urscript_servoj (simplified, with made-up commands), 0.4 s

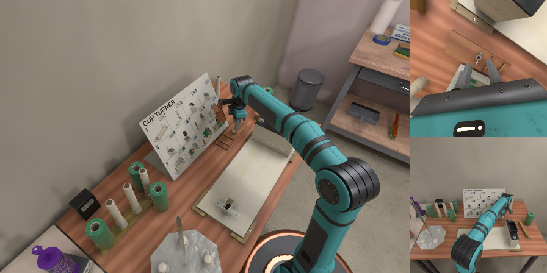R joints 49 5 97 0 77 -74, 485 -486 78, 0 0 -100, -43 90 0, 34. Base. Camera 383 360 948, 19 -63 -76, -95 -31 2
servoj([0.8526, 0.0873, 1.7013, 0.0002, 1.3511, -1.2992])
rq_move(177)
set_base([0.000, 0.000, 0.0000])

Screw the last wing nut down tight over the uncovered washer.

servoj([0.8492, 0.0931, 1.7139, -0.0002, 1.3341, -1.4702])
